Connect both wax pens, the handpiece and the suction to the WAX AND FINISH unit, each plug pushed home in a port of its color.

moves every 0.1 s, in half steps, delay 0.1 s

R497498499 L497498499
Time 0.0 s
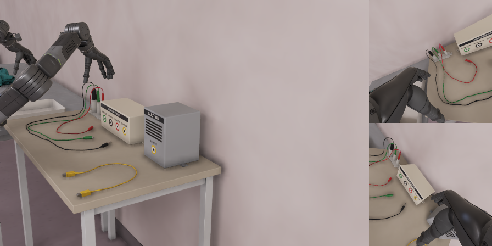C518 R411591677500600500554500584096t515488623i521606624m504606625r487607622l472604602e376577591 L311599752500600500446500416096t515512623i521394624m504394625r487393622l472396602e225578749

B502503495
B507511483
B515522467
B522533453
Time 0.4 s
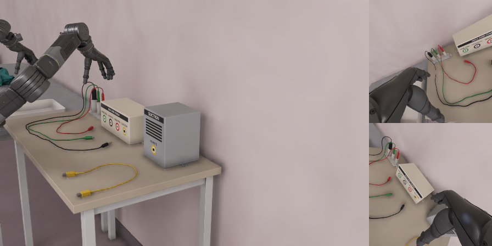C518 R411591674499600500557500582096t515488623i521606624m504606625r487607622l472604602e374577590 L314599752500600501443500418096t515512623i521394624m504394625r487393622l472396602e226578752

B528541442
B531545434
B533546431
B532545433
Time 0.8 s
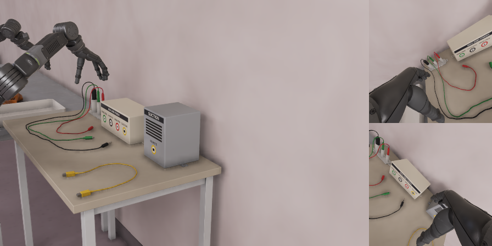C518 R405591670500600500571500571096t515488623i521606624m504606625r487607622l472604602e357577591 L324599764500600500429500429096t515512623i521394624m504394625r487393622l472396602e237578775

B529540439
B525535447
B518526461
B510516476
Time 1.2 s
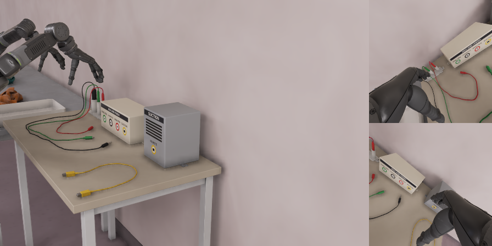C518 R402591664500600500582500557096t515488623i521606624m504606625r487607622l472604602e338578595 L338599770500600500418500443096t515512623i521394624m504394625r487393622l472396602e256578798

hold
hold
hold
hold
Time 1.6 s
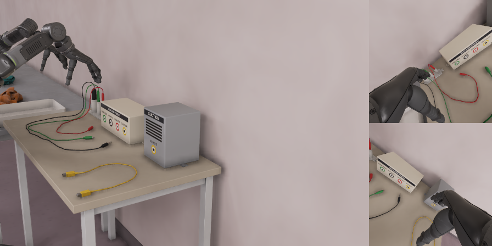C518 R400591661500600500584500555096t515488623i521606624m504606625r487607622l472604602e334578596 L340599769500600500416500445096t515512623i521394624m504394625r487393622l472396602e260578802

hold
hold
hold
hold
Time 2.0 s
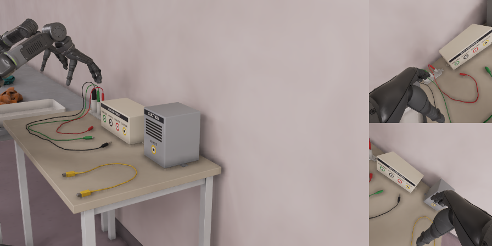C518 R401591662500600500584500555096t515488623i521606624m504606625r487607622l472604602e334577596 L340599771500600500417500445096t515512623i521394624m504394625r487393622l472396602e260578802

hold
hold
Ri499500500m500490500r500497501
R495496504i497500500m500466493r500476499l501488505
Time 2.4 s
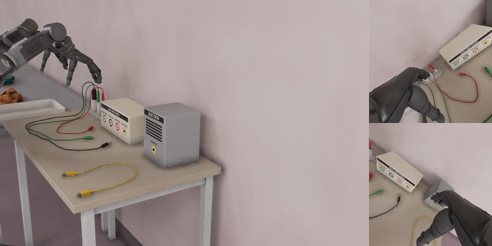C518 R401591662500600500584500555096t515488623i521606624m504606625r487607622l472604602e334578596 L340599770500600500416500445096t515512623i521394624m504394625r487393622l472396602e260578802

Ri495500500m501445471r501442481l505457504
Ri495500500m502451457r502440455l507437481
Rm502473461r502462451l505450456
Rm501492479r501489467l503477458
